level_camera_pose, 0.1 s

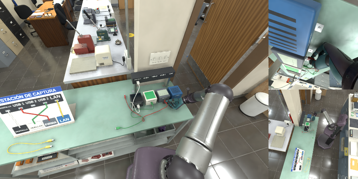R 278 793 514, -99 8 13, 7 100 -6, 0, tips 16 37 124, 16 55 125, 7 45 63, -10 43 56, -22 42 51. Base. Camera 1684, 0 77 64, 100 0 0
R569698379401508513507600494000t500500500i500500500m500500500r500500500l500500500 B500500500

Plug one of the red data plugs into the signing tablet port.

Rt503524490i505476488l501499500
